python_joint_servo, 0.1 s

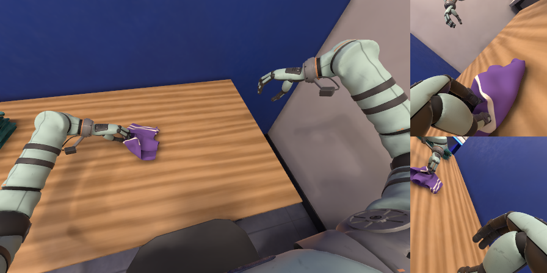R joints 24 74 8 107 124 -81 0, 484 -343 1040, 17 17 -97, 67 71 24, 38, tips 13 14 105, 18 65 105, 3 65 105. L joints 45 37 -16 71 126 -97 -43, 548 183 852, 2 -34 -94, -7 94 -34, 0, tips 15 -38 102, 17 -49 105, 3 -45 104. Torso joints 224. Base. Head -15 45. Camera 147 -22 1339, 57 -18 -80, -26 -97 4
right.servo_j([0.419, 1.296, 0.134, 1.862, 2.159, -1.408, -0.007])
right.gripper.move(0.038)
right.move_thumb(0.013, 0.014, 0.105)
right.move_index(0.018, 0.065, 0.105)
right.move_middle(0.003, 0.065, 0.105)
left.servo_j([0.779, 0.640, -0.271, 1.238, 2.196, -1.696, -0.744])
left.gripper.move(0.000)
left.move_thumb(0.015, -0.038, 0.102)
left.move_index(0.017, -0.049, 0.105)
left.move_middle(0.003, -0.045, 0.104)
torso.move(0.224)
base.move(0.000, 0.000, 0.000)
head.move(-0.262, 0.786)

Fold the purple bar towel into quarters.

left.servo_j([0.783, 0.638, -0.274, 1.241, 2.192, -1.693, -0.739])
left.move_thumb(0.015, -0.051, 0.096)
left.move_index(0.017, -0.035, 0.099)
left.move_middle(0.003, -0.043, 0.102)
head.move(-0.260, 0.785)
